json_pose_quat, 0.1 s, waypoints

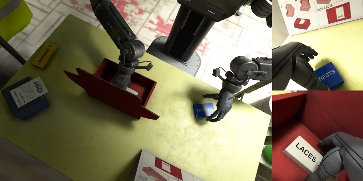R 569 -99 16, 0 0 -100, 100 8 0, 81, tips 13 -8 104, 18 87 105, 4 87 105, -10 87 103, -24 85 87. L 459 234 57, 17 -26 -95, -84 -54 0, 81, tips 13 9 103, 18 -87 105, 3 -88 105, -11 -88 102, -24 -87 86. Base. Camera 786 29 730, -33 -11 -94, -51 86 8
{"right": {"position": [0.569, -0.099, 0.016], "rotation": [0.002, -0.677, -0.736, -0.001], "gripper": 0.081, "thumb": [0.013, -0.008, 0.104], "index": [0.018, 0.087, 0.105], "middle": [0.004, 0.087, 0.105], "ring": [-0.010, 0.087, 0.103], "little": [-0.024, 0.085, 0.087]}, "left": {"position": [0.459, 0.234, 0.057], "rotation": [0.075, 0.868, -0.471, 0.140], "gripper": 0.081, "thumb": [0.013, 0.009, 0.103], "index": [0.018, -0.087, 0.105], "middle": [0.003, -0.088, 0.105], "ring": [-0.011, -0.088, 0.102], "little": [-0.024, -0.087, 0.086]}, "base": [0.000, 0.000, 0.000]}

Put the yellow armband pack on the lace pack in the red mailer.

{"right": {"position": [0.569, -0.099, 0.025], "index": [0.018, 0.087, 0.106], "little": [-0.023, 0.085, 0.087]}, "left": {"rotation": [0.074, 0.866, -0.476, 0.135], "index": [0.018, -0.088, 0.105], "little": [-0.024, -0.086, 0.087]}}
